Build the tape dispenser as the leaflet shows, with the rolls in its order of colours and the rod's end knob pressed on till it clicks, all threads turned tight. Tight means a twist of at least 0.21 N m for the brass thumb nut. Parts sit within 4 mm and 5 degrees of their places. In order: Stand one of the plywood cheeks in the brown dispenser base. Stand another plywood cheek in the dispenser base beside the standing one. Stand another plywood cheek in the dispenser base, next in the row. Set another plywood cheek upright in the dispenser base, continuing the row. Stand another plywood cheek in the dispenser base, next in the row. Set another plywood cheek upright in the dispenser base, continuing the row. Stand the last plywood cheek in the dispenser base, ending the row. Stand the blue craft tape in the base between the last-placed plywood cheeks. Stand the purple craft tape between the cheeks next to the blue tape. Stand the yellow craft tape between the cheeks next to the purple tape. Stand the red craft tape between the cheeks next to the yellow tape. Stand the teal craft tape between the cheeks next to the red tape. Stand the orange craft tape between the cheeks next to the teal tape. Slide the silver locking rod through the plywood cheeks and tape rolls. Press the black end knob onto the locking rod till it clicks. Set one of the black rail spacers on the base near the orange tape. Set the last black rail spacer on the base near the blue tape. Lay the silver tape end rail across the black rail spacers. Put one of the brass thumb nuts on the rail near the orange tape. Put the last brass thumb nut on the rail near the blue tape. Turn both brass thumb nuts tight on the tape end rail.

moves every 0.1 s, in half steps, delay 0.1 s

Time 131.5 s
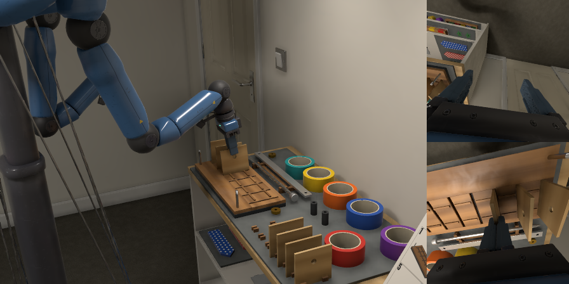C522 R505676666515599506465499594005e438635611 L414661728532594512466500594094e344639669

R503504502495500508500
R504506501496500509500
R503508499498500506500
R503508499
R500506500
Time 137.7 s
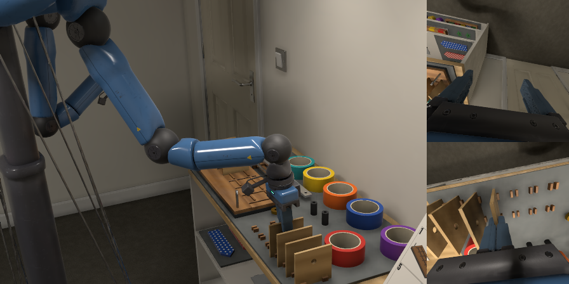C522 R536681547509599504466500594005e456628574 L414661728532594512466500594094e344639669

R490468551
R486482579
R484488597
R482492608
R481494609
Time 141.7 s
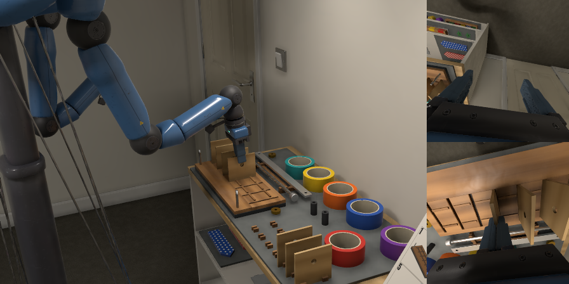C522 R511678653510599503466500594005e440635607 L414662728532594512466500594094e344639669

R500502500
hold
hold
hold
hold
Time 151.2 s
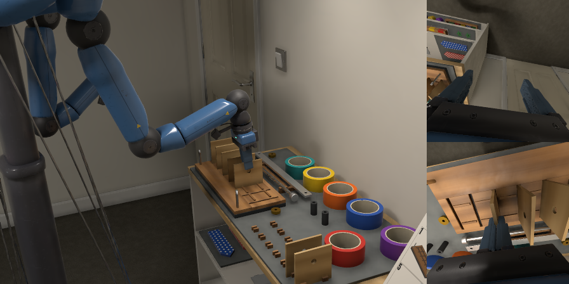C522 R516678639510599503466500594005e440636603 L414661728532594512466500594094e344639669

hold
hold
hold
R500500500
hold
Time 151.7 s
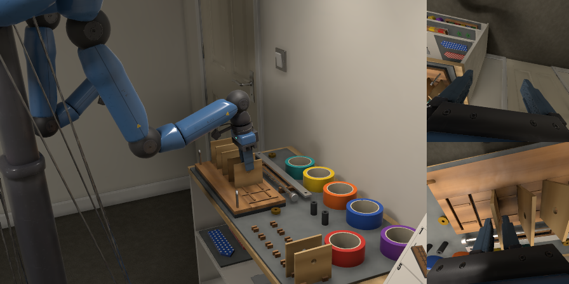C522 R516679639510599503466500594020e440636603 L414661728532594512466500594094e344639669

hold
hold
R501474498
R502452494
R507452471
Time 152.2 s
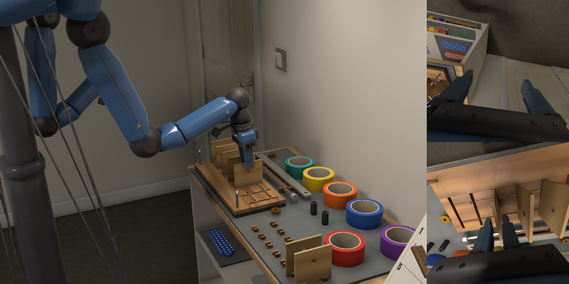C522 R516673638510599504466500594020e441635603 L414661728532594512466500594094e344639669

R513464444
R521476418
R523484403500500500510
R524490398
R525494397
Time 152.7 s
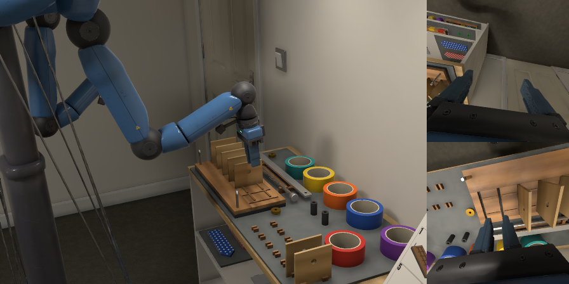C522 R521667619510599504466500594020e442635599 L414661728532594512466500594094e344639669

R525496397
R524496398
R525498399
R526500398
R525500397
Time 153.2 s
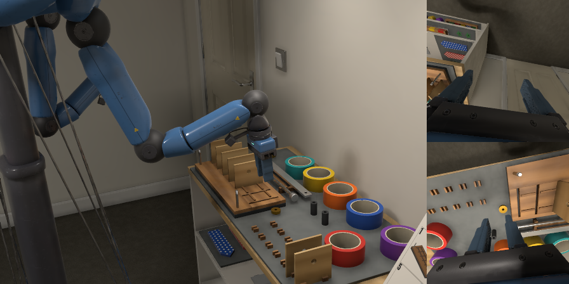C522 R528667588509599504466499594030e447634589 L414661728532594512466500594094e344639669

R525498397
R525498399
R525500399
R524502398
R524504398
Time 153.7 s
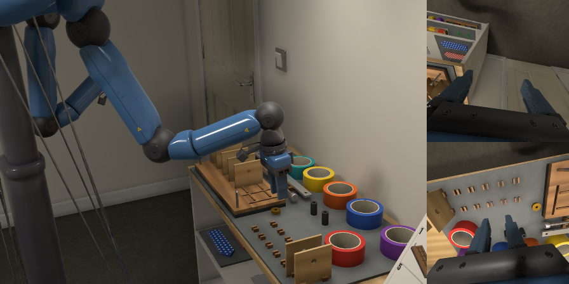C522 R535667563509599504466499594030e454631581 L414661728532594512466500594094e344639669

R524506398
R525510399
R525514399
R523514403
R519512419
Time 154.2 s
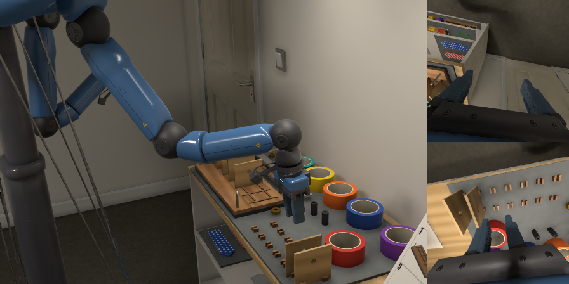C522 R541670535509599504466499594030e463623568 L414661728532594512466500594094e344639669

R513510444
R507506471
hold
hold
hold
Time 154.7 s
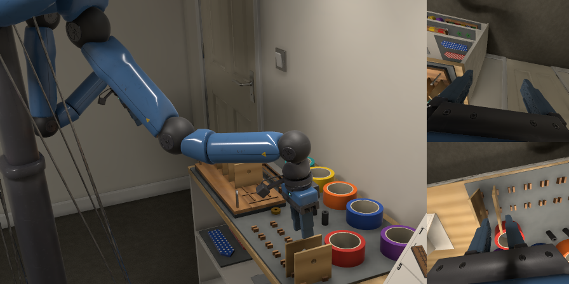C522 R544672525510599504466500594030e468616561 L414661728532594512466500594094e344639669

hold
hold
R500520500
R500542500
R500550500
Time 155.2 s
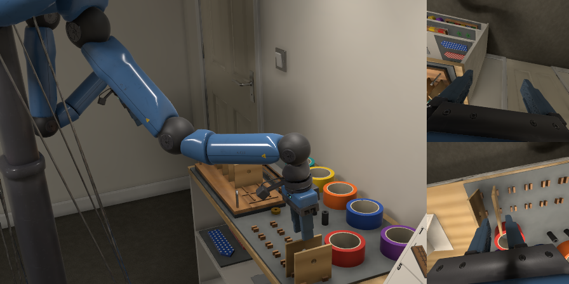C522 R544676525510599504466500594030e468617561 L414661728532594512466500594094e344639669

R500542500
R500524500
hold
hold
R498498499500502500470
hold
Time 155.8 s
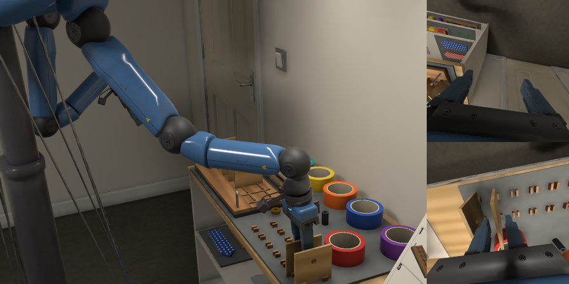C522 R544682525510599504466500594030e468616561 L414661728532594512466500594094e344639669

hold
hold
hold
hold
hold
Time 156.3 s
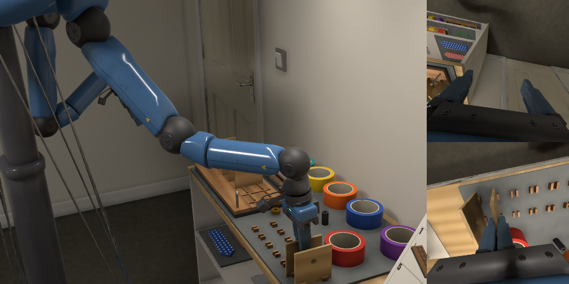C522 R544682525510599504466500594006e468616561 L414661728532594512466500594094e344639669

hold
R499496502
R501476503
R499458509
R492462531
R486476558
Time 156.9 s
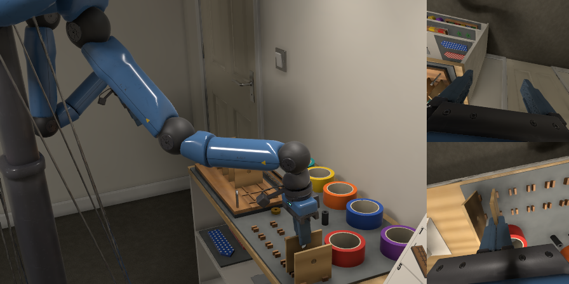C522 R544677525510599503466500594005e468617562 L414661728532594512466500594094e344639669

R481486583
R477492597
R476496602
R478496603
R476496602
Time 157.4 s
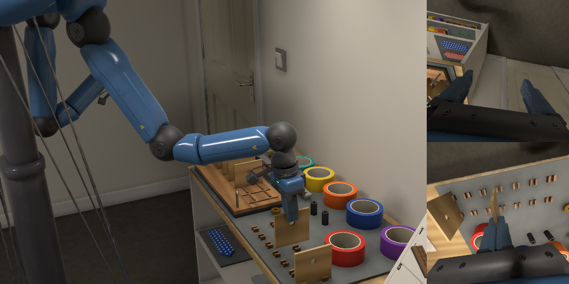C522 R538673550510599503467501594005e457628576 L414662728532594512466500594094e344639669

R476496602
R476496602
R477496600
R476494602
R476494602
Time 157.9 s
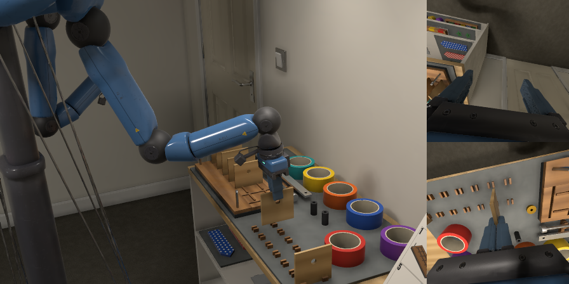C522 R532672576510599503466500594005e450633585 L414661728532594512466500594094e344639669

R476496602
R476498602
R476498602
R476498599
R475500596
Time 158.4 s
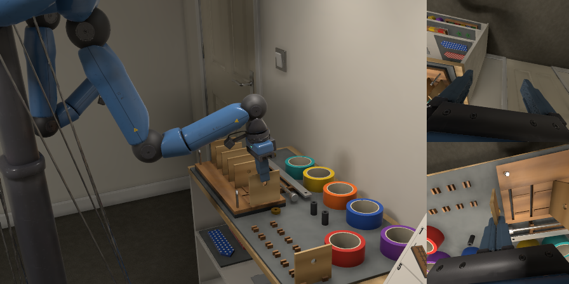C522 R525671607510599503467500594005e443635595 L414661728532594512466500594094e344639669

R477504590502498497500
R482506567505498492500
R490508541505500489500
R495504518
hold
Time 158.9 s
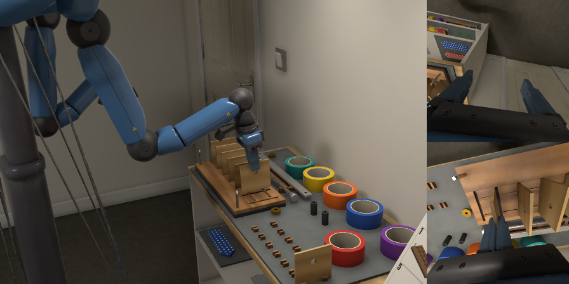C522 R521673624515599505466500594005e439637598 L414662728532594512466500594094e344639669

R500500500
hold
hold
R500502500501500498500
R500508500
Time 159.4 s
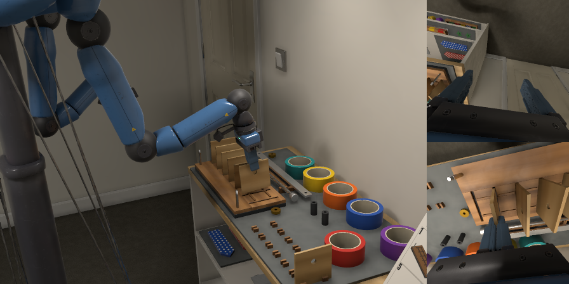C522 R520673625515599505466500594005e438637598 L414661728532594512466500594094e344639669

R500510500
R500510500
R498508499
R498506499
R497502498499500502500
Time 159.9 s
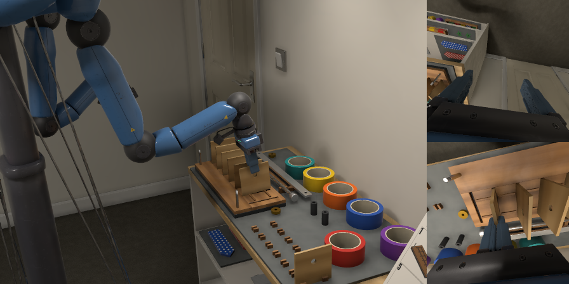C522 R520675625516599506466500594005e437637598 L414661728532594512466500594094e344639669

R496502499498500503500
R502502501498500506500
R503504502496500509500
R504506501496500509500
R503508502
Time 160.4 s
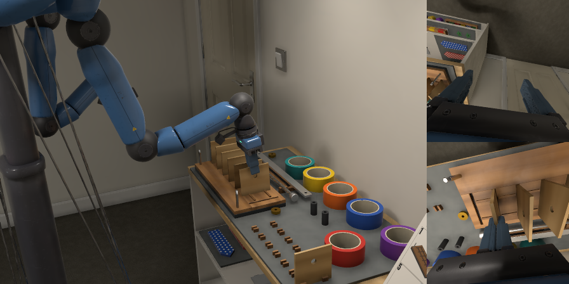C522 R521676625512599504466500594005e440636599 L414661728532594512466500594094e344639669

R502508501
R500506500
R500504500500500500515
R500502500
L500500500
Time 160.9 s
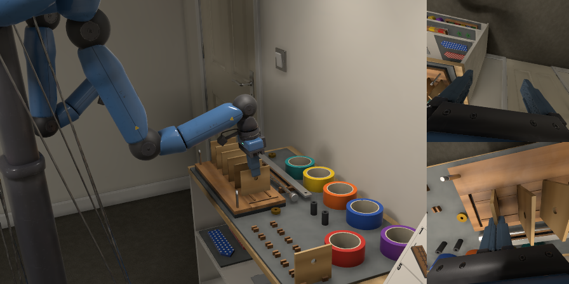C522 R521679625510599503466500594005e441636599 L414661728532594512466500594094e344639669

hold
R500500500
hold
hold
hold
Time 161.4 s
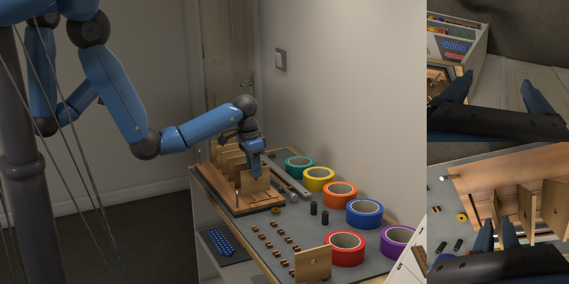C522 R521679625510599503466500594020e441636599 L414662728532594512466500594094e344639669

R500496500
R500480500
R500464500
R500460500
R500464500
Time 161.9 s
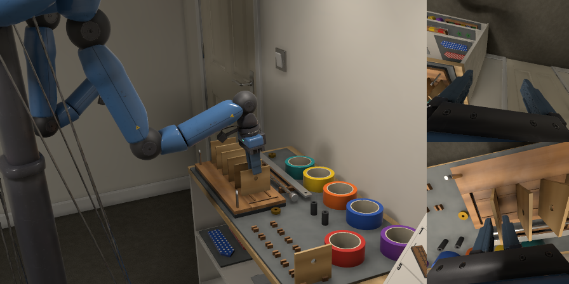C522 R521674625510599503466500594020e442635599 L414662728532594512466500594094e344639669

R500478500
hold
hold
hold
R500494500 L500494500
R500482500e500482500 L500482500e500482500
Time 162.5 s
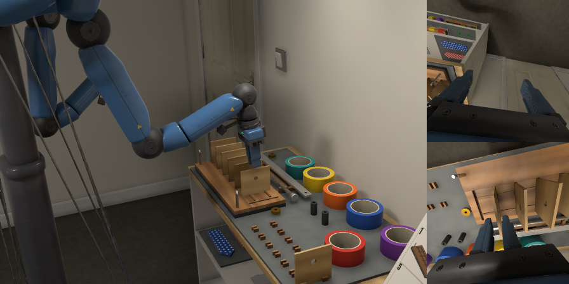C522 R521670625510599503466500594020e443635600 L414662728532594512466500594094e344639669

R500468500e500466500 L500470500e498466499
R500466500e498462499 L500466500e498462499
R498476499e498474499 L498476499e498474499
hold
R500498500 L500498500
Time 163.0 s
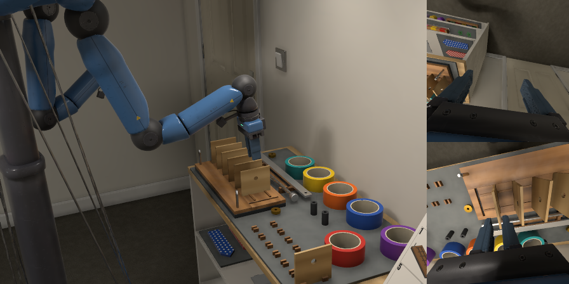C522 R521663625510599503466500594020e443628600 L414655728532594512466500594094e344631669

hold
hold
hold
B501499499
B505492495
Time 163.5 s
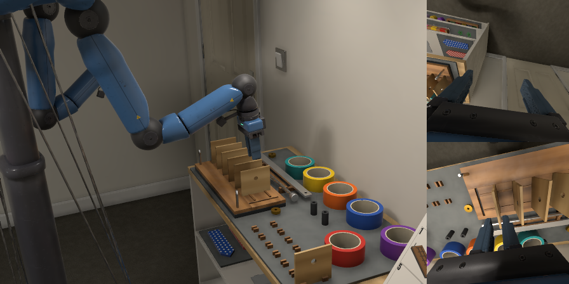C522 R521663625510599503466500594020e443628600 L414655728532594512466500594094e345632669

B511481488
B517470481
B523460474
B527452469
B530447466
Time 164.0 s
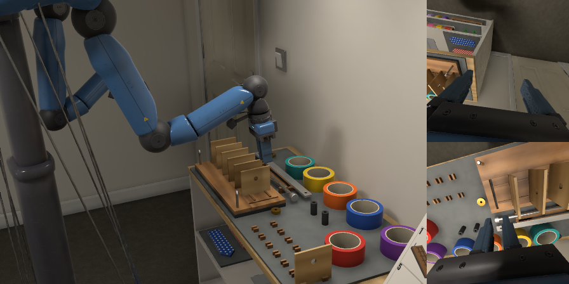C522 R535662608510599502473501596020e459628584 L435655718533594509473501596094e366632661

B530446466
B529448466
B526452469
B523459472
B519467478
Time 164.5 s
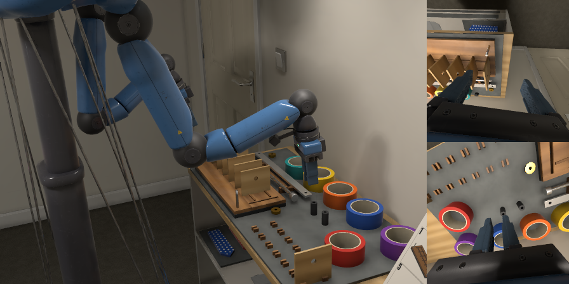C522 R561663570510599501485500599020e481628558 L476655692534594505485500599094e398632646

B513477485
B507489492
hold
hold
hold
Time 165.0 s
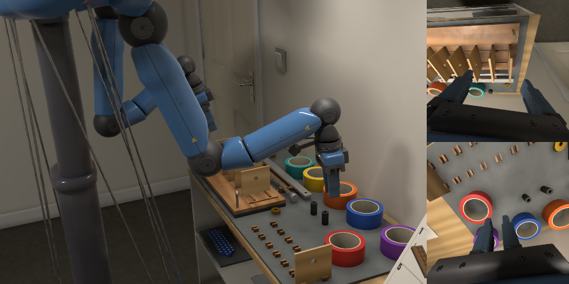C522 R568663558510600501489500599020e485628552 L487655683534594504489500599094e405632642

hold
hold
hold
hold
hold
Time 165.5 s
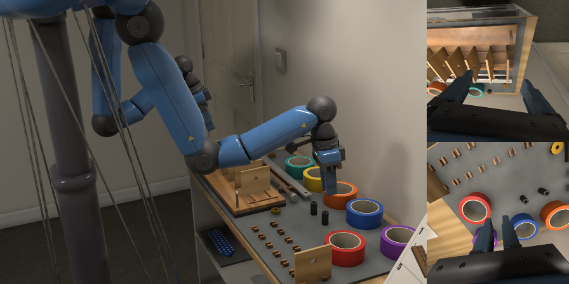C522 R567663558510599501489500599020e485628552 L487655683534594504489500599094e405632642

hold
R494498498500500500510
R489504477500496500500
R480510450500492500500
R468514423500488500500
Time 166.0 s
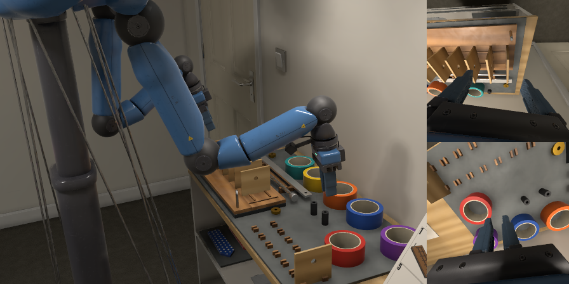C522 R565663555510599501487500599020e482629550 L486655684534594504489500599094e405632642

R460518405500486500500
R455518401500486500500
R454518403500486500500
R456518403500486500500
R458518406497486501500
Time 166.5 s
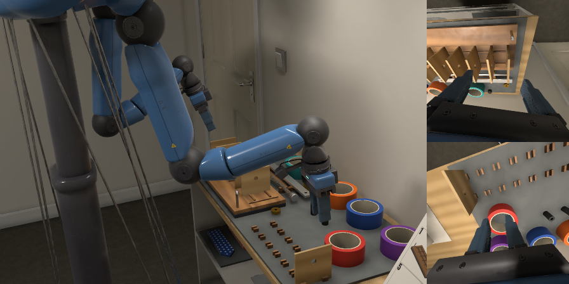C522 R556668532510599503475500597030e474631545 L487654683534594504489500599094e405632642

R467514422497488501500
R475510444500492500500
R487504470500496500500
hold
hold
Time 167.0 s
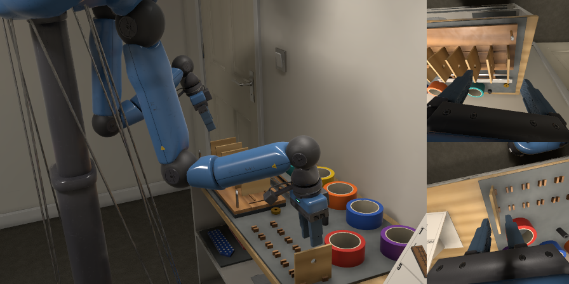C522 R547671514510599504466499594030e470632543 L487654683534594504489500599094e405632642

hold
hold
hold
R503500499
hold
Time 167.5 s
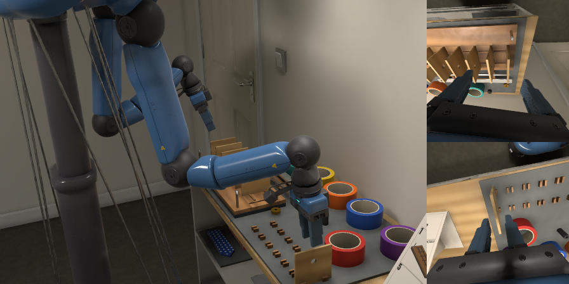C522 R548671514510599504466500594030e471632543 L487655684534594504489500599094e405632642

hold
hold
R499522497
R499544497
R499550497
R501544498498498499500
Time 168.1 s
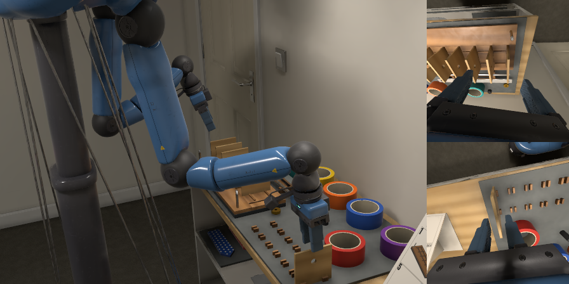C522 R548677514509599504466500594030e470632543 L487655684534594504489500599094e405632642

R501526498
R500508500500500500500
hold
R498500499500500500470
R498500499
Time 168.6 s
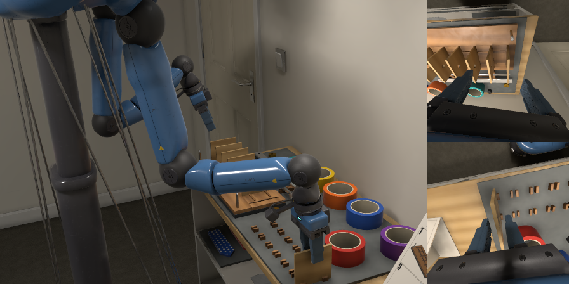C522 R548682514509599503466500594030e469632543 L487655684534594504489500599094e405632642

hold
hold
hold
hold
R500496500
R499476502
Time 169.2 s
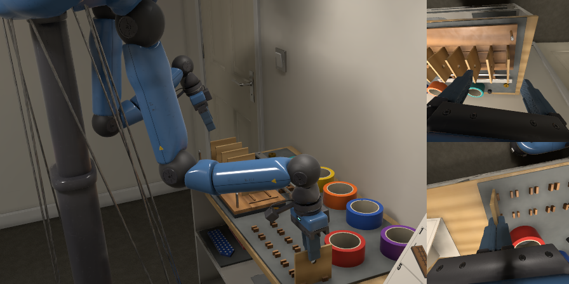C522 R548682514509599503466500594005e469632543 L487655684534594504489500599094e405632642

R499458508
R494462530
R487474555
R480486580
R477494594
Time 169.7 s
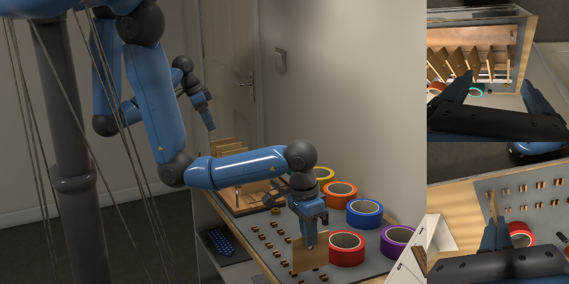C522 R546675520510600503466501594005e467632545 L487655683534594504489500599094e405632642

R477496600
R477496600
R475496599
R477496600
R477496600
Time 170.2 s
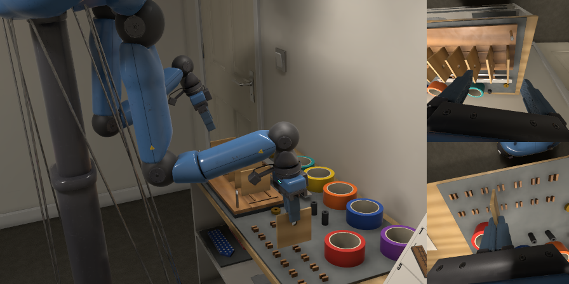C522 R539673549509600502466501594005e455633549 L487655684534594504489500599094e405632642

R476496602
R476496602
R476496602
R476496602
R477496600
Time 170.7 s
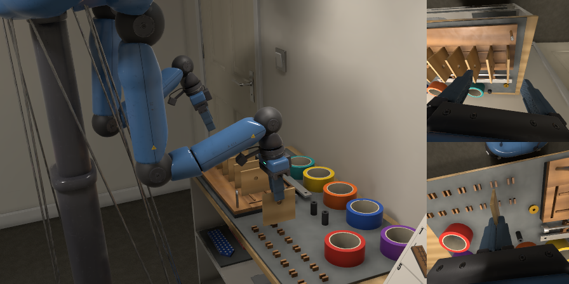C522 R532672577510600502466501594005e454633549 L487655684534594504489500599094e405632642

R478496601
R478496601
R482500596503500499500
R487502589503500497500
R491506567505500493500
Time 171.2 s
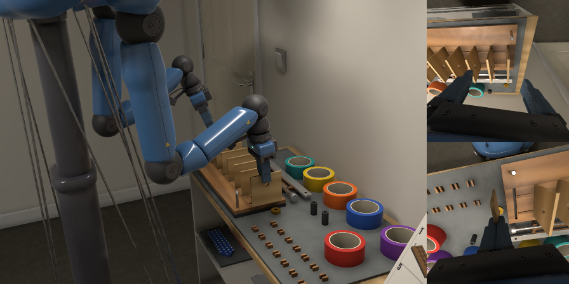C522 R527671601510599503466501594005e459633552 L487655684534594504489500599094e405632642

R493508542506500489500
R498506518
hold
R500500500
hold
